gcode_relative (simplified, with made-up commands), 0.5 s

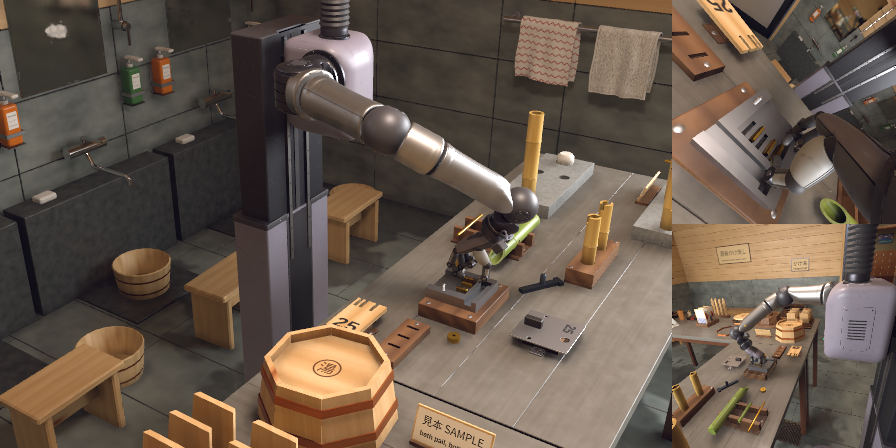R 466 -134 50, 8 -2 -100, -100 1 -8, 11, tips 14 22 91, 15 54 92, 5 38 53, -8 36 47. Base. Camera 1026 -1450 874, -50 74 -44, 83 56 0

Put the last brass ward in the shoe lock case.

G91 G1 X1.3 Y-0.2 Z-1.6 A0.2 B3.1 C0.0 S0.0
